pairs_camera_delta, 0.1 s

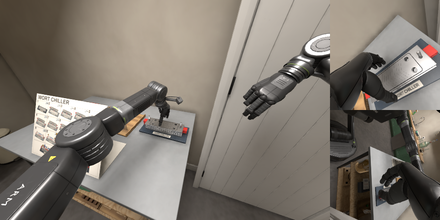R 304 12 388, -19 65 74, -83 29 -47, 15, tips 15 32 124, 24 62 125, 6 61 125, -10 40 66, -21 39 60. L -8 57 649, -13 90 42, -35 36 -87, 88, tips 15 5 124, 21 -98 125, 4 -99 126, -12 -99 122, -28 -99 105. Base. Head 1 18. Camera 477, 0 -85 -53

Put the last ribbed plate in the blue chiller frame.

R: position x=+1 y=+0 z=+0 rotation rx=+0.1 ry=+0.0 rz=+0.1 grip=+1 thumb thumb_x=+0 thumb_y=+0 thumb_z=+0 index index_x=+0 index_y=+0 index_z=+0 ring ring_x=+0 ring_y=-1 ring_z=-1 little little_x=+0 little_y=+0 little_z=+0 | L: position x=+1 y=-12 z=-10 rotation rx=+2.9 ry=+2.0 rz=-5.1 grip=+1 thumb thumb_x=+0 thumb_y=+0 thumb_z=+0 index index_x=+0 index_y=+0 index_z=+0 middle middle_x=+0 middle_y=+0 middle_z=+0 ring ring_x=+0 ring_y=+0 ring_z=+0 | base forward=+0 left=+0 turn_left=+0.0
